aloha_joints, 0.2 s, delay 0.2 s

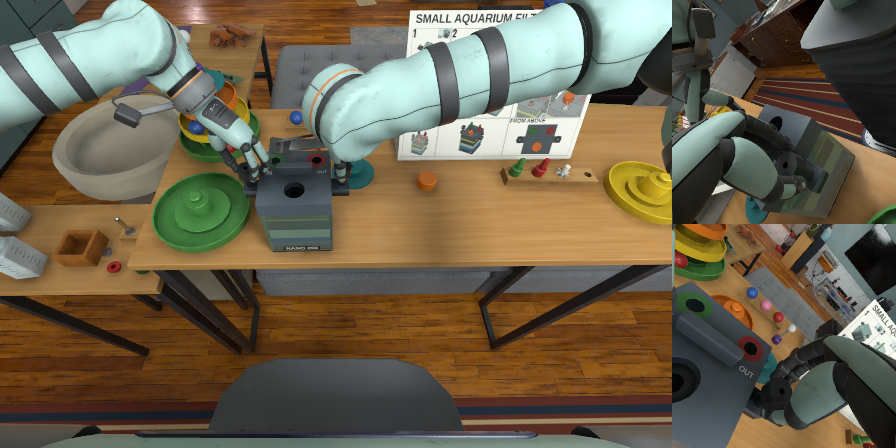R joints 100 37 -89 113 92 -100 140, 440 -9 172, -1 1 -100, 99 -13 -1, 22, tips 11 21 105, 21 54 105, 6 55 106. L joints 73 61 -65 96 147 -86 -41, 434 149 172, 0 0 -100, 35 94 0, 21, tips 12 -23 104, 21 -56 106, 5 -58 105. Torso joints 350. Base. Head 0 54. Camera 85 1 543, 55 0 -83, 0 -100 0
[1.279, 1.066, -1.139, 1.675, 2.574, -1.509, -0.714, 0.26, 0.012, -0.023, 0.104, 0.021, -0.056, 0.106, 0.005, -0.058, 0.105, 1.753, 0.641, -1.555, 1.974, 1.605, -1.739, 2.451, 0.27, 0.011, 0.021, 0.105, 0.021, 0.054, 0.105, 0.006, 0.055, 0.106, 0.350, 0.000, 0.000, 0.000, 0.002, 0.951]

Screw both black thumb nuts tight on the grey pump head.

[1.334, 0.953, -1.172, 1.528, 2.758, -1.819, -0.917, 0.08, 0.013, -0.036, 0.101, 0.019, -0.048, 0.104, 0.005, -0.052, 0.103, 1.882, 0.517, -1.663, 1.853, 1.866, -1.876, 2.847, 0.08, 0.015, 0.035, 0.101, 0.019, 0.048, 0.104, 0.005, 0.048, 0.103, 0.352, 0.000, 0.000, 0.000, -0.001, 0.949]
